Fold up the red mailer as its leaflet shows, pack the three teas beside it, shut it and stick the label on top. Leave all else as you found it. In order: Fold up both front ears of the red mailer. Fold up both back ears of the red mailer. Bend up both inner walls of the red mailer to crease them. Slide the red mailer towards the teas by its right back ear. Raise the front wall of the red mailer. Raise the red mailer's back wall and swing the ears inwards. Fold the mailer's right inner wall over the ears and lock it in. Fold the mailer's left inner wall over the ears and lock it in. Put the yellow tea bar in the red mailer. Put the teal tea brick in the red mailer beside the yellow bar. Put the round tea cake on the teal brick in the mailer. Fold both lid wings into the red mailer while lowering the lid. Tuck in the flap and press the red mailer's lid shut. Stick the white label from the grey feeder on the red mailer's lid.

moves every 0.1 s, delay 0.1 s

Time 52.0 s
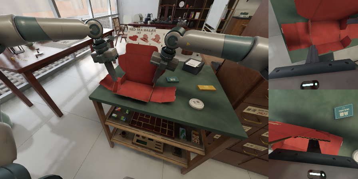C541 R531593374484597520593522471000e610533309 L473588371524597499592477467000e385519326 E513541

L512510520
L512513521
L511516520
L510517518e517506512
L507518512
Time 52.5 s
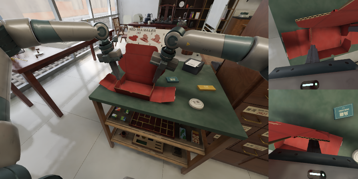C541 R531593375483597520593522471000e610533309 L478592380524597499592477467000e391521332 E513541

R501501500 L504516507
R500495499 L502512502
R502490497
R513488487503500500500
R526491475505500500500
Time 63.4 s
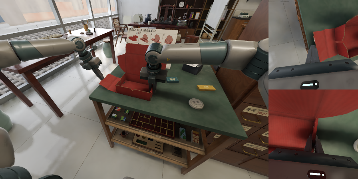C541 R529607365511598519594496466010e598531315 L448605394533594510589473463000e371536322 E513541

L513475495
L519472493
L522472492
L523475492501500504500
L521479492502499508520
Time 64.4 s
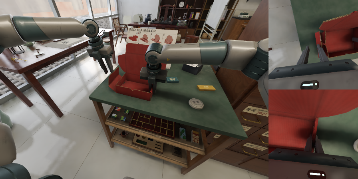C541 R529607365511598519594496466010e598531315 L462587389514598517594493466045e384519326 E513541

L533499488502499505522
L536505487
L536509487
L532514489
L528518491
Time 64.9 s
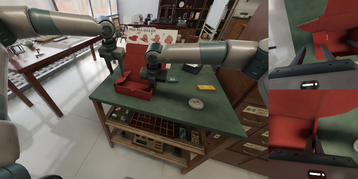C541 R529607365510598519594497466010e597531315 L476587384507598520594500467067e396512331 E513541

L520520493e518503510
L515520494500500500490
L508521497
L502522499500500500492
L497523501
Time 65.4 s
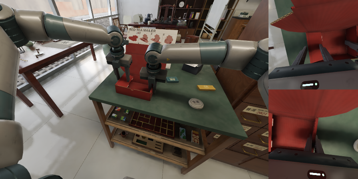C541 R529607365510598519594497466010e597531315 L483595381507598520594500467057e402513335 E513541

L495523501499500500491
L494522502
L494518502500500500491
L494512502
L495507501500500500494
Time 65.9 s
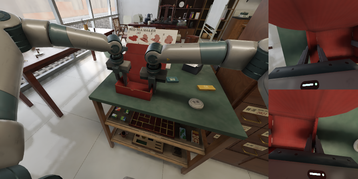C541 R529607365510598519594497466010e597531315 L482604382507598519594500467034e401518336 E513541

L493503502
L492502503
hold
L493502502500500501471
hold
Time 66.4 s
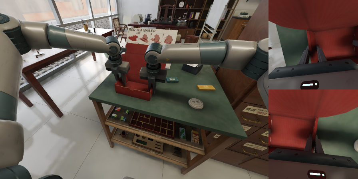C541 R528607365510598519594497466010e597531316 L480605383508598519594498467025e399520336 E513541

hold
hold
hold
hold
L501504499501500502506
L501505499501499504500
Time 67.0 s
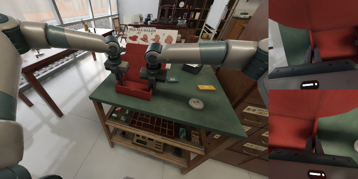C541 R528607365510598519594497466010e597531316 L479605383507598519594500467009e399520336 E513541

L501507500502499505500e513495504
L501508500502498506500
L501511500
L501513499501499504506
L501515499
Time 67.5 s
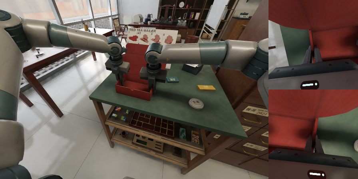C541 R529607365510598519594497466010e598531316 L479605383503598521594504467010e402518337 E513541

L501516499500499503506
L501514499500499503500
hold
hold
R501503499499500498500 L501503500500500501500
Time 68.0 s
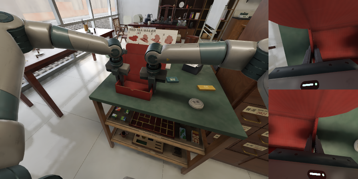C541 R529607365510598519594497466010e598531316 L479607383503598521594504467011e402519337 E513541

R501498500500500500510 L501498500500500499510
R501492500500499502500 L500492500499500498500
R500486500500499503500 L500486500499501497500
R500474499501500502503 L499478500
R500464498501500501500 L500473498e498489495
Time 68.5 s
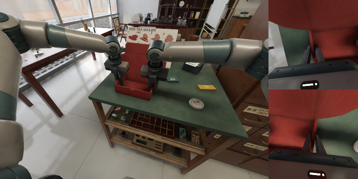C541 R528604364507598519594500467023e599531313 L478604383506598519594501467021e400519335 E513541

R501451497 L500466498e501485495
R505444496500502500500 L500461499500502500503e500483493
R521454496500510500500 L499459499499508501500
R541472496499519501508 L496462498498515502500
R558489501499526501500 L495471497497521503500
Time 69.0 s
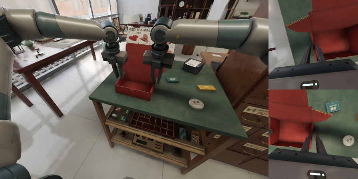C541 R532585364508598519592500461031e601520310 L478590383508598518592500461024e398513332 E513541

R567497505499528502506e535501482 L495479497497524503504
R570500508499528501500e533502482 L494487497497526503500
R570500509499527501505e531505483 L492491497497526503500
R569500509499527501500e529506483 L492493497497526503500
R569500509499527501506e526507484 L491494497498526503500
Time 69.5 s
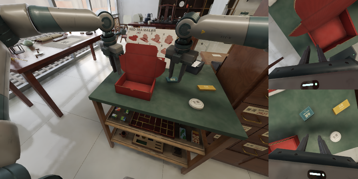C541 R561583367512598513568501427042e615520302 L475582382509599511572501430028e396513331 E513541

R570500509499528501500e523506485 L490495498498526503500
R570500509499528501506 L488495499498526503504
R569500509499527501500 L485494501497526503500
R569501509499527501505 L482494502497526504500e500503502
R568501509500527500500 L478492505498525504500
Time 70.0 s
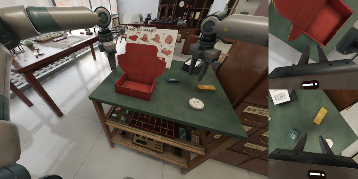C541 R591584371514599506532501405059e626522295 L470579382507600504539500408032e395515331 E513541

R567504508500527500506 L473491507499525504500
R557517507500523500500 L467491510499526504500
R544532506500518500503 L464491512499525504504
R526539503500510500500 L468492511500521504500
R512535501 L475494509500516503500
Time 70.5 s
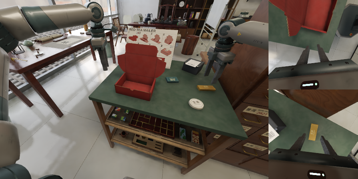C541 R616591375513599500498500400068e631528293 L457576386502600499501499400036e392517330 E513541

R503521499 L485496504
L493497501500504501500
hold
L500499499
Le503499501
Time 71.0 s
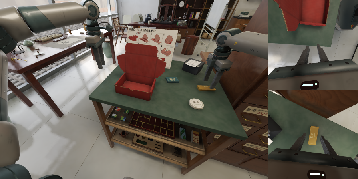C541 R618599375514599500496500400068e632533293 L452575388500600499490499400036e390518330 E513541

hold
hold
R500499499
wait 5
R499512498500501500500
R498523497500501499497
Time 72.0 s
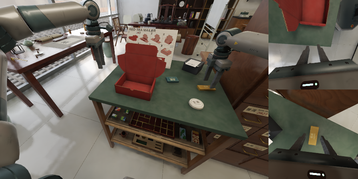C541 R618599375514599500496500400068e632532292 L452575388500600499490499400036e391517330 E513541

R499527497 L500499498
R499521498500501500497
R500512498
R500505499500500500497
hold
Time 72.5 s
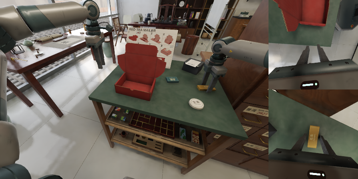C541 R617608374514599499495500400059e633537293 L451575388500600499490499400036e390517329 E513541

R500499499500500500497
hold
R500499498500500500497
L500499499
R500499499500500500497
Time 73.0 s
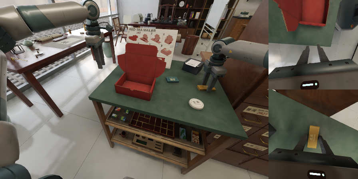C541 R617608374514599499495500400053e633537293 L451575388500600499490499400036e390517329 E513541

hold
R500499499500500500497
hold
R500499499500500500497
hold
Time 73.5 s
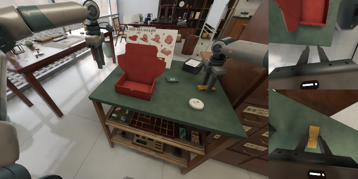C541 R617608374514599499495500400044e633537293 L451575388500600499490499400036e390517329 E513541

R500499499500500500497
hold
R499499499500500500497
hold
R500497499
R500486499e496492501
R499473499
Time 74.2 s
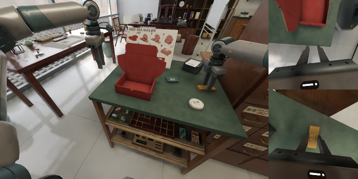C541 R617608374514599499495499400041e633537293 L451575388500600499490499400036e390517329 E513541

R490458496501498500500
R478451493501495500500
R460458488500492500500
R446472485499489500500
R437485483499488500500
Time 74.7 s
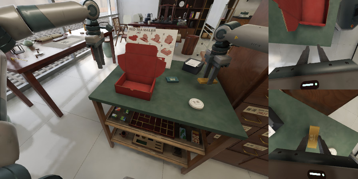C541 R608591372514599500501500400041e631528292 L451575388500600499490499400036e390517330 E513541

R435490482500487500500e485488509
R434491481500487500500
R434491480500486501500
R434491480499486501500
R434491481499487501500
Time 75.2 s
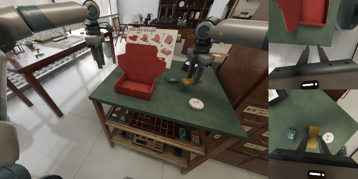C541 R580587364514599503521500402041e625522295 L451575388500600499490499400036e391517330 E513541

R434491481500487500500
R434492481500487500500e468489517
R434492481500486501500e466489517
R434491481499486501500
R434491482500486501500
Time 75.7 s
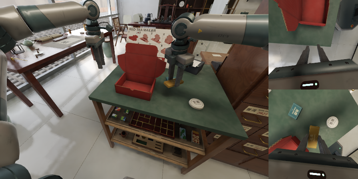C541 R551583357513599506541500409041e613517302 L452575388500600499490499400036e391517330 E513541

R434492485500485501500
R434494497500482501500
R436496510500479500500
R440499525500476500500e443507522
R444501536500474500500e443511520
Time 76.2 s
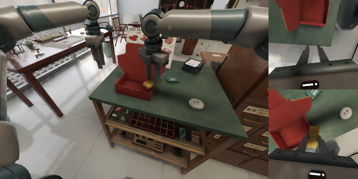C541 R522581355512599509564499423041e593515311 L452575388500600499490499400036e391517330 E513541

R446502542500473501500e441514518
R448504544500473501500
R449507543501473501500
R452512540501475501500
R467519528502482501500
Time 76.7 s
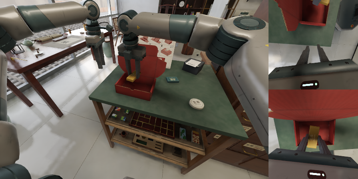C541 R498583373507599511589499454041e567521318 L452575388500600499490499400036e391517329 E513541

R483523515502490500500
R497518505
R501509501
hold
hold
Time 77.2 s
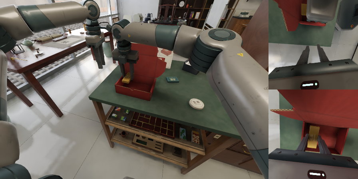C541 R492590379505599513594499466041e557527321 L452575388500600499490499400036e391517329 E513541

hold
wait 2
R502498498
R502498498
R502498498
hold
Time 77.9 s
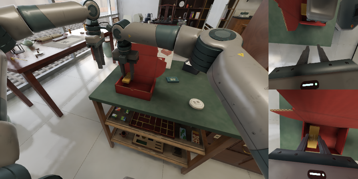C541 R492590379505599513594499466041e558527321 L452575388500600499490499400036e391517329 E513541

hold
hold
R501516497500500501500
R500532496
R501541496
R500537497
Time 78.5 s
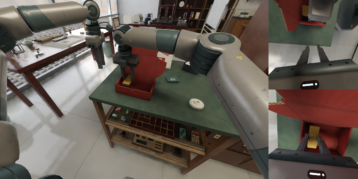C541 R492597379505599513594500466041e559530321 L452575388500600499490499400036e391517330 E513541

R501527498
R501518498
R501508499
R500503499500500500509
R500500499
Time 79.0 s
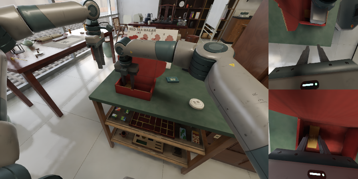C541 R492607378505599513594500466041e560536323 L452575388500600499490499400036e391517329 E513541

hold
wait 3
R501486499
R501472499
R501452499
R503441498
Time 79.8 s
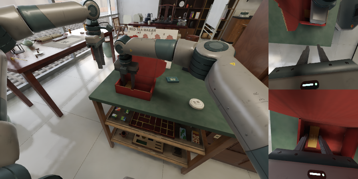C541 R492604379505599513594500466050e560534322 L452575388500600499490499400036e391517329 E513541

R511437496
R522442494500499500500
R540459491500498500500
R555476488500497500504
R564490486499497500500
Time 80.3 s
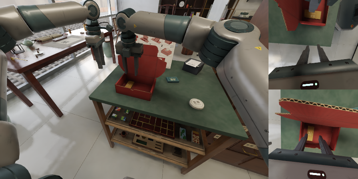C541 R498580377505599513594500467050e565521319 L452575388500600499490499400036e391517330 E513541

R567495485499497500503e564497487
R567497484499497500500
R567497484500497500503
R567497484500497500500
R567497485499498500503
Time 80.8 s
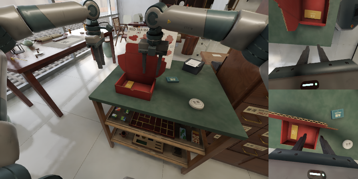C541 R527577371504599514596500471060e593519313 L452575388500600499490499400036e391517329 E513541

R567498485499497500500
R567498485499497500503
R567498484500497499500e549505471
R566498487500497499500e544505471
R558501502500495500500
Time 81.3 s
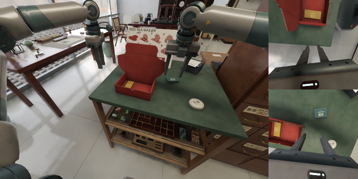C541 R556576365503599514597501476066e618522301 L451575388500600499490499400036e391517329 E513541

R546505521499492500512
R525510542499490500500
R506512555500489499512
R493515562501488499500
R489518562501489499510
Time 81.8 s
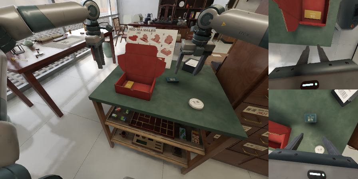C541 R573579376501599513599501487090e622527299 L451575388500600500490499400036e390517330 E513541

R490530553501490499500
R492541540501493499506
R495543523
R497536510502498500500
R498521502
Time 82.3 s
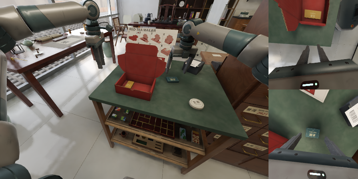C541 R570593396500599512600500500106e607536311 L452575388500600499490499400036e391517329 E513541

hold
hold
hold
R500500499
hold
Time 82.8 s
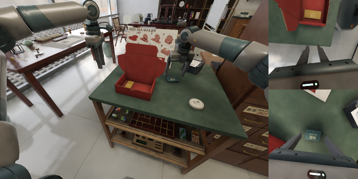C541 R569598397500599514600500501106e608539312 L451575388500600499490499400036e390517329 E513541

hold
hold
R500500498
hold
hold
R500499499
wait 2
R501511499
R501522499500500500497
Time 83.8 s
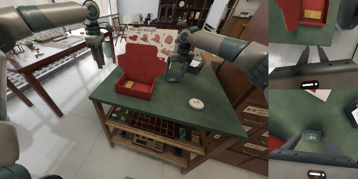C541 R569599397500599514600500501106e607539312 L451575388500600499490499400036e391517329 E513541

R501526499
R501520500500501500497
R501511499
R500504498500500500497
R500500499
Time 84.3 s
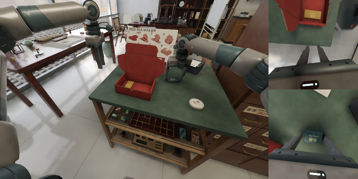C541 R569608398500599513600500500100e608544312 L451575388500600499490499400036e390517329 E513541

R501499499500500500497
hold
R500499499500500500497
hold
R500499498501500500497
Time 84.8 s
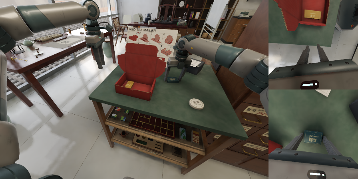C541 R569608398500599513600500501091e608544312 L451575388500600499490499400036e390517329 E513541

hold
R501499499500500500497
hold
R500499499500500500497
hold
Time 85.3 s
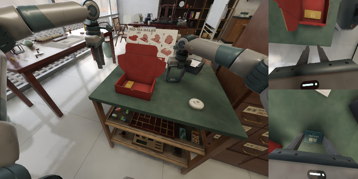C541 R569608398500599513600500501085e608544312 L451575388500600499490499400036e390517329 E513541

R501499498500500500497
hold
R501498499500500500497
hold
R500496499
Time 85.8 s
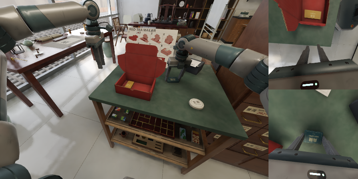C541 R569608397500599513600500501079e608544312 L451575388500600499490499400036e390517329 E513541

R500487499
R500474498
R499459492e498477497
R498450484e503471493
R496453469500501500500
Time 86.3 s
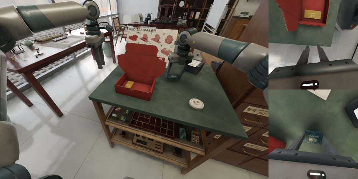C541 R569598396500599514600500501079e608540312 L451575388500600499490499400036e390517329 E513541

R494461455500502500500
R493471445500503500500
R492476441500503500500
R491478440499503501500
R487480442499504501500
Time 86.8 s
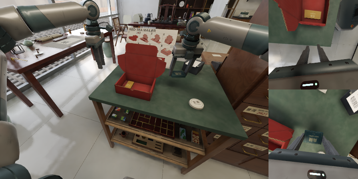C541 R566584377501599515600499497079e618529303 L451575388500600499490499400036e390517329 E513541

R475483452499506501500
R461489467499507500500e486486505
R448496486499509500500e467486518
R441502502499509500500
R439505511499510500500
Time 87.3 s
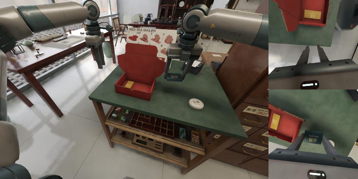C541 R551578362502599514599500487079e619523300 L451575388500600499490499400036e390517330 E513541

R439505514499510500500
R439505514500510501500
R440506514501510501500
R442511513501509501500
R447516512501508500500
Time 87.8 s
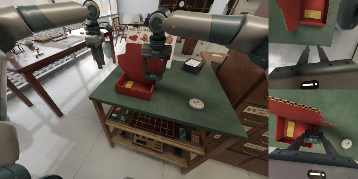C541 R524581368504599513596500472079e595521312 L452575388500600499490499400036e391517329 E513541

R464521508501506500500
R482523504
R496517500
hold
hold
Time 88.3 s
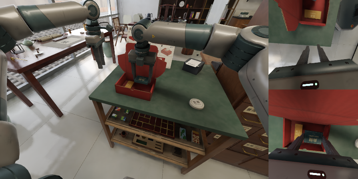C541 R512590371505599513594499466079e581525318 L452575388500600499490499400036e391517329 E513541

R500499499
hold
R501502499
R501516499
R502532498500499501500
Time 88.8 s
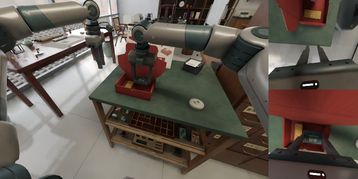C541 R512591371505599513594500466079e582526318 L452575388500600499490499400036e391517329 E513541

R501540498e503522505
R501537499
R501527499
R501517498
R501509499
